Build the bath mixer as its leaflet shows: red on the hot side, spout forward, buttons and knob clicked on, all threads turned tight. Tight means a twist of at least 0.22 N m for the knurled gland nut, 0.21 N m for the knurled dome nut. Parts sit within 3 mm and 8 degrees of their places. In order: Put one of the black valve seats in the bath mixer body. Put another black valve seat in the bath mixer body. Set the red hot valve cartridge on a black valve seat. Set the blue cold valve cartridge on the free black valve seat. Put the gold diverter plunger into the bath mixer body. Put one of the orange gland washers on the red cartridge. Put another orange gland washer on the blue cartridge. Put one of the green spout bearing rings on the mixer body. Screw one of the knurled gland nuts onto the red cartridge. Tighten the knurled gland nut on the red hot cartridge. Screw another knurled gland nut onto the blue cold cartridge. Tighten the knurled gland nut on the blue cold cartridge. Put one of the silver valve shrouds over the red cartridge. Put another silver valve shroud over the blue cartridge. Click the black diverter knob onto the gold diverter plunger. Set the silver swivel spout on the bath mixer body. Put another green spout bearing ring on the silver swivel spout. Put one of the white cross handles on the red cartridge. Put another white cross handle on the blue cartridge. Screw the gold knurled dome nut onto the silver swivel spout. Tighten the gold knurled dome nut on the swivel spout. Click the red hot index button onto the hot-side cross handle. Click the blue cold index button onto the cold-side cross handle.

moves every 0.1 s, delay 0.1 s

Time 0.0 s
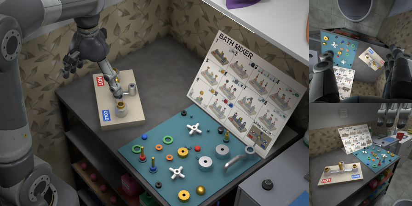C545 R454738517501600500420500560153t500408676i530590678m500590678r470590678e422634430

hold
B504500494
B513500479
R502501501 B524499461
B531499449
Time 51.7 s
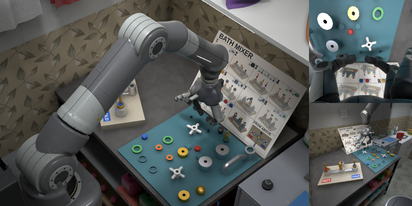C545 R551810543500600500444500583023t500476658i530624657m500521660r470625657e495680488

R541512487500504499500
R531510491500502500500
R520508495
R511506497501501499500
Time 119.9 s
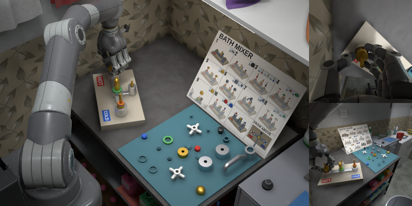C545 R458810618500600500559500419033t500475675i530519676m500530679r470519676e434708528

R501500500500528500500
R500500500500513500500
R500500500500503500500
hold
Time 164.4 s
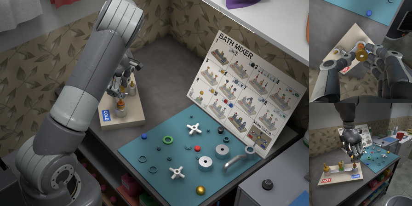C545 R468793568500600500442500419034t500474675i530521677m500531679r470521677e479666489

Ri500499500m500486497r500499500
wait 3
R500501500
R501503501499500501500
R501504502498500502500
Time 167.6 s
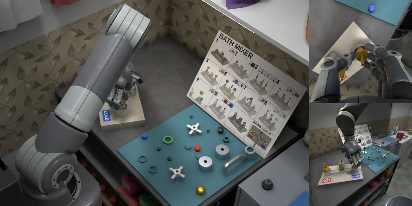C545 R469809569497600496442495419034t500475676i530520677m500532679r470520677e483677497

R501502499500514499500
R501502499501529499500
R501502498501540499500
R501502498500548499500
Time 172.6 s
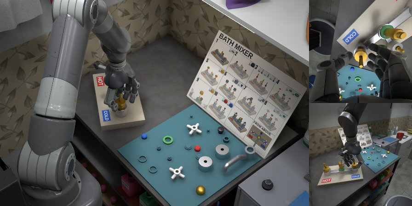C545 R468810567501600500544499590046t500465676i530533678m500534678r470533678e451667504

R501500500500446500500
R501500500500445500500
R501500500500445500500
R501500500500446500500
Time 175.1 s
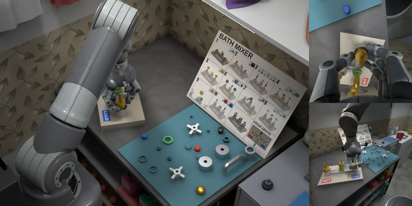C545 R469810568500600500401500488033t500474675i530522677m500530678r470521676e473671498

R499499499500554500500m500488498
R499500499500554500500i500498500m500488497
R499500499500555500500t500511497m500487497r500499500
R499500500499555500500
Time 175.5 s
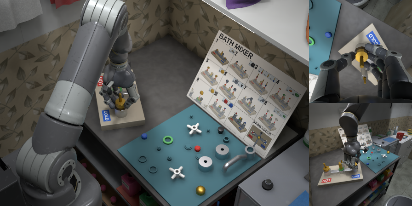C545 R468810567499600500425499566033t500475675i530520677m500530679r470520676e465668500

R499500500499555500500r500498500
R499500501500554499500
R499500501500554499500
R499500501500555500500
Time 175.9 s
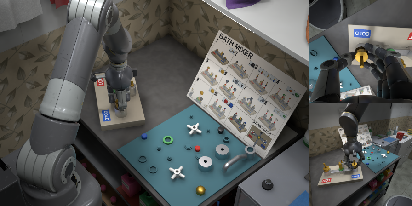C545 R468810567500600500490500599033t500474675i530519677m500530679r470518676e458667502

R499500501499555500500e475500506
R500500501499554500500
R500500501500554500500
R500500501500555500500
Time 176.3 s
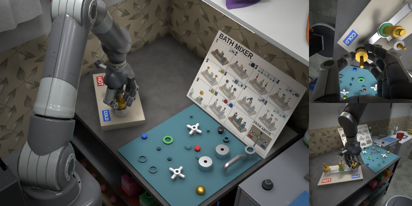C545 R467810567499600500568501573033t500474675i530519677m500530679r470518676e448667505

R500500501499555500500t500512497i500499500m500486497
R500500502499554500500
R500500501500554500500
R501500501500554500500
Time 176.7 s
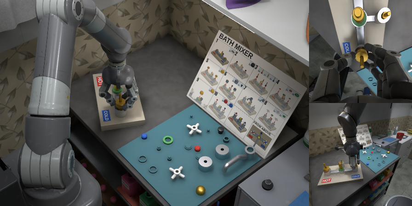C545 R467810568499600500599501487033t500475676i530518677m500531679r470518676e436669508

R501500501499555500500
R501500501499555500500
R501500501500553500500
R500500500500544500500t500510497m500485496
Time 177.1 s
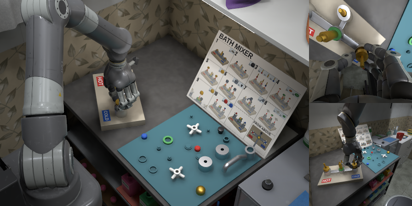C545 R468810568499600500564500423033t500475676i530518676m500531679r470518676e428672510

R500500500500534500500t500509497m500487497
R500500500500519500500m500486496
R499500500500506500500t500508497i500501500m500487497r500501500
Rm500486496
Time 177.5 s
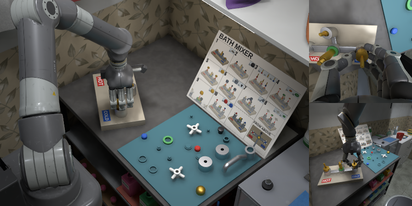C545 R468810569500600500516500401033t500475676i530518676m500531679r470518676e422675512

hold
Rt500506498m500489497
Rt500502499m500496499
R499500500500499500500t500499500m500501500
Rt500498500i500502500m500502500r500502500
R499500500500496500500t500497500i500504500m500503500r500504500
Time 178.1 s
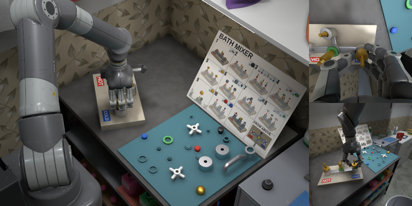C545 R468810569500600500517500401036t500474676i530519677m500533679r470519676e422675512

R500500499500485500500t500496500i500505500m500504500r500505500
R501500499501473500500t500491500i500511501m500506499r500511501
R501500499501460500500t500493500i500510501m500502499r500510501
R500499499500450500500m500498499r500508501
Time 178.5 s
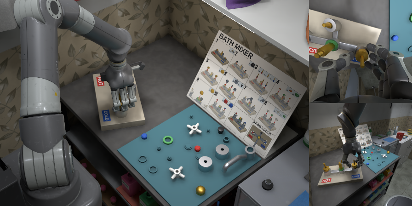C545 R468810568500600500546500411047t500468676i530527677m500538679r470527677e425673511

R500499499500446500500i500504501m500496500
R500500499500445500500m500496500
R500500498500445500500
R500500499500446500500
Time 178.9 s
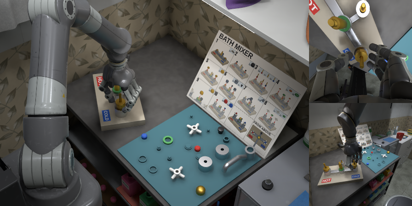C545 R468810568500600500597500475046t500465676i530533678m500534678r470532678e434670508

R500499499500446501500r500501501
R500500498500446501500
R501500498500446500500
R501500499500446500500
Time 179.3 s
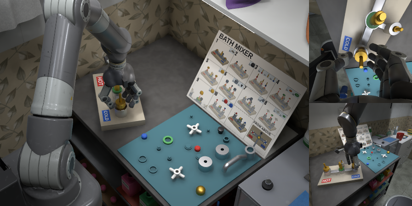C545 R468810568500600500577500564045t500465676i530533678m500533678r470533678e447667505

R501500500500445501500
R501500500500445501500
R501500499500446500500
R501499499501446500500
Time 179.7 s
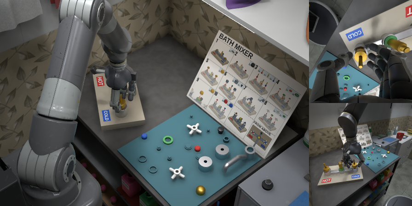C545 R468810568500600500513500599045t500465676i530533678m500533678r470533678e454667503

R501500500500446501500
R501500500500446500500
R501500500500446500500
R500500500500446500500
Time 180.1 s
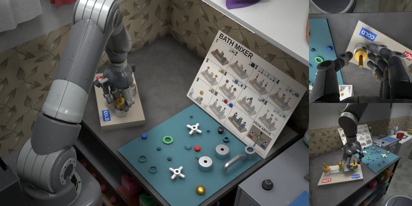C545 R468810568500600500434500575045t500465676i530533678m500533678r470533678e463668501

R500500500500446501500
R500500500500445501500
R501500501500445500500
R500501501500447500500
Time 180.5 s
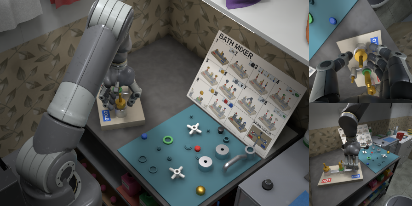C545 R468810568500600500400500500045t500465676i530533678m500533678r470533678e472670498

R500500501501455500500
R500500500501466500500
R500500499500482500500
hold
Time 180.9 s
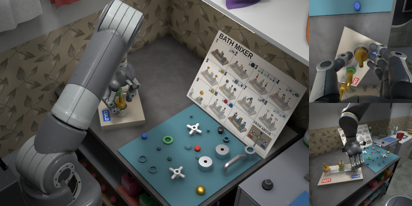C545 R468810568500600500418500442045t500465676i530533678m500533678r470533678e478673497

R500500501500499500500
R500500500500500500500
Rt500505500i500495500m500496500r500495500
Rt500508500i500493500m500493500r500493500
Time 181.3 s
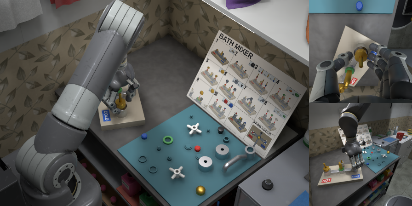C545 R468810568500600500420500441045t500465676i530533678m500533678r470533678e479673497

R500500500500501500500t500505499i500498499m500498499r500497499
Rt500503500i500497500m500499500r500496500
R500499500500503500500t500501500i500495500r500495500
R500499500500514500500i500496500m500500501
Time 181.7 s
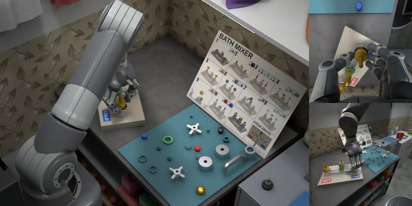C545 R468810568500600500419500442037t500470676i530528678m500530678r470527678e478673497

R500500499500527500500i500499500m500499500r500499500
R500500499500541500500t500506498i500499499m500496499r500499499
R500500499500550500500t500511497i500497499m500493498r500496498e482493505
R500500499500554500500t500514496i500495499m500492498r500494498
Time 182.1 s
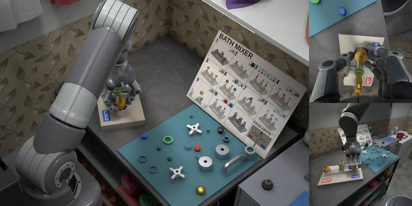C545 R468810568500600500401500488035t500472676i530524677m500530678r470524678e475672498

R500499498500555500500t500512496i500496499
R499499499500554500500t500512496i500496499m500490498r500496499
R499500499499554500500i500497499m500489497
R498499500499555500500
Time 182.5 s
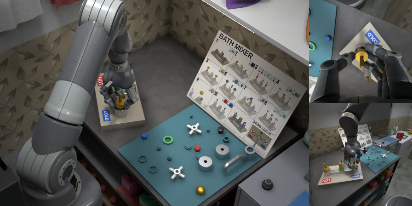C545 R469810567500600500425500566033t500475675i530519676m500531678r470518676e467669500

R498499500500555500500m500488497
R498499500500554499500i500499500r500499500
R498499501500554499500
R499499501500555500500
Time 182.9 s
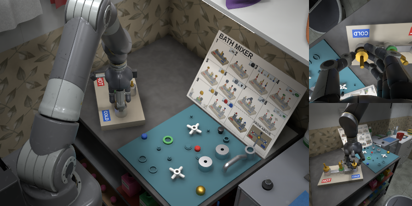C545 R468810567500600500500500600033t500475675i530518676m500531678r470517676e458667502

R499499502500555500500
R499499502499555500500
R499499502499554500500
R500499502500554500500
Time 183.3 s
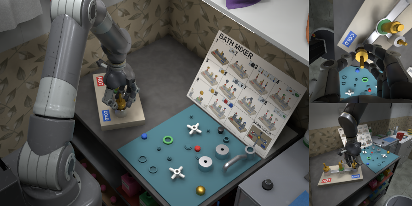C545 R467810567499600500575501566033t500475675i530517676m500531678r470516676e449667505

R500499502500555500500
R500499502500555500500
R501499502500554500500
R501499501499554500500e473507507
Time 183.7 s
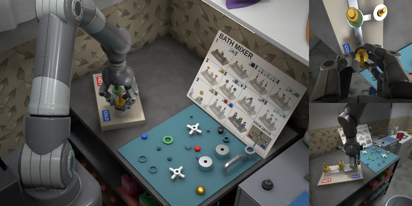C545 R467810568499600500599501487033t500475675i530517676m500531678r470516676e439668507

R501500501499555500500
R501500501500555500500
R501499501500552500500
R501499500500545500500
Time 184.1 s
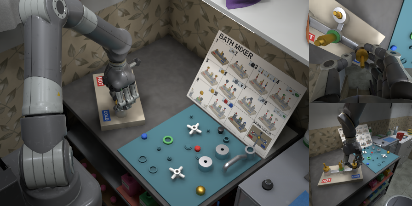C545 R468810569499600500548500412033t500475675i530517676m500531678r470516676e426673511

R501499500500534500500
R500499500500519500500
hold
hold
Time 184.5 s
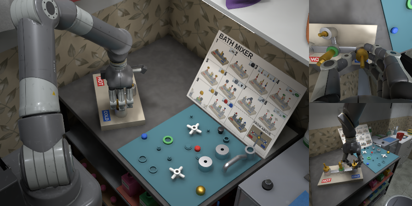C545 R468810569499600500516500401033t500475675i530517676m500531678r470516676e422675512

Rt500508498m500490498
Rt500503499m500496499
R500499500500499500500t500499500i500501500m500501500r500501500
R500499500500497500500t500498500i500502500m500502500r500502500
R500500499500486500500t500497500i500504500m500503500r500504500
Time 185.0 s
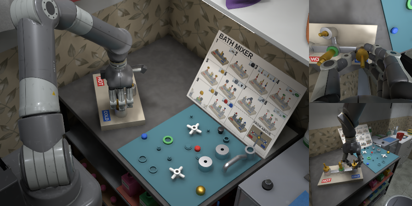C545 R468810569500600500519500402036t500474675i530518676m500534679r470517676e422675512

R500500499499473500500t500495500i500505500m500504500r500505500
R500500499499459499500t500492500i500511501m500505499r500512501
R499500499499450499500i500511502m500501500r500512502
R499500498499446499500m500498500
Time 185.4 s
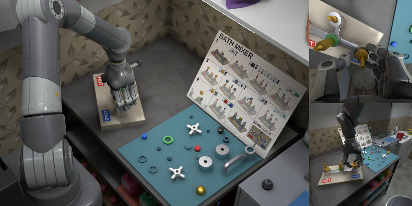C545 R468810568501600499570498429047t500467675i530528677m500538678r470528677e428672510

R500500498500445499500t500497500i500505501m500496500r500505501
R500500499500446499500
R500499499500446498500
R500499498500446498500
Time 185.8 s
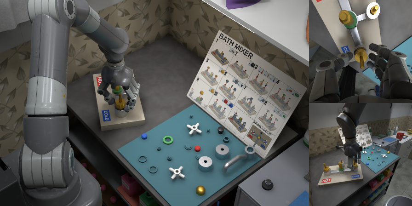C545 R468810568504600500600496495047t500465675i530532678m500534678r470532678e434669508

R501500498501446499500
R501500498501446500500
R501500498500446500500
R501500499500446500500
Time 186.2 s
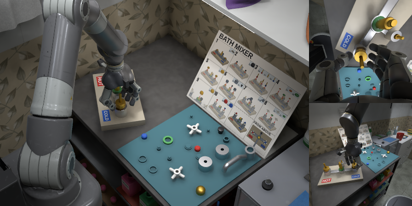C545 R468810567504600504561494579047t500465675i530533678m500534678r470532678e447666503

R501500500500445500500
R502500499500446501500
R502500499500446501500
R502500500500446501500
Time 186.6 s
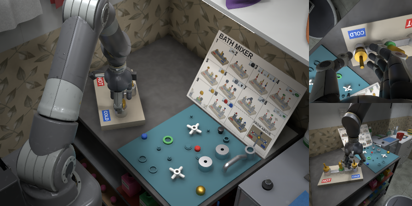C545 R468810567499600506492494600047t500465675i530533678m500534678r470532678e457666501

R501500501500446500500
R501500501501447500500
R501500500500448501500
R501500500500448501500
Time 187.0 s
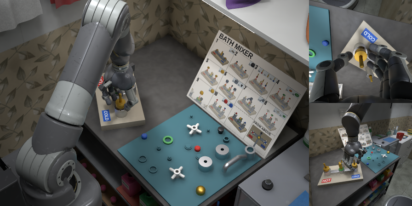C545 R468810567495600503415494552047t500465675i530533678m500534678r470533678e472670497

R500500501500448500500
R500500501500448500500
R500500501500449501500
R500501501500454501500
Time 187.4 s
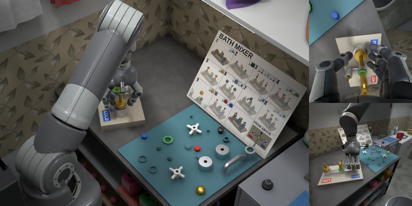C545 R468810568494600499401494485046t500465675i530533678m500534678r470533678e479673497

R499500501500462500500
R499500500500477500500
R499500500500492500500
hold
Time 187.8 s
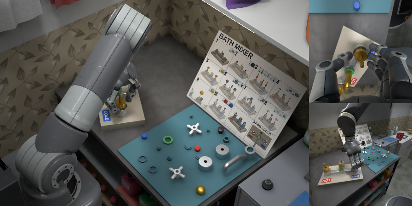C545 R468810568495600496419493441046t500465675i530533678m500534678r470533678e483677497

R500500500500500500500
hold
Rt500501500i500499500m500498499r500499500
Rt500509500i500490500m500489499r500491500
Rt500511500i500488500m500488500r500489500
R500500499500501500500t500511500i500488500m500489500r500489500
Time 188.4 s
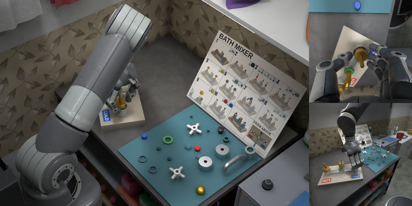C545 R468810568495600496420493441041t500467675i530530678m500531678r470530678e483677497

Rt500501500i500500499m500499500r500501500
Rt500512496i500497498m500492497r500497499
R500500500500501500500t500523490i500492496m500486494r500492496
R501500499500510500500t500529487i500488496m500482494r500487495
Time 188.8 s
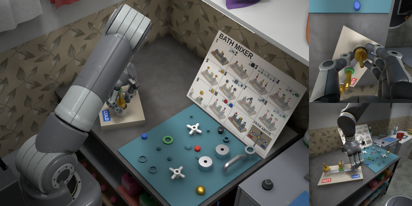C545 R468810568495600496419493442033t500472676i530521677m500529679r470522677e483677497

R500499498500523500500m500481494
R499499497500537500500t500526489i500493498m500476493r500493498
R498498497500547499500m500474492
R498498497500552499500i500497499r500497500
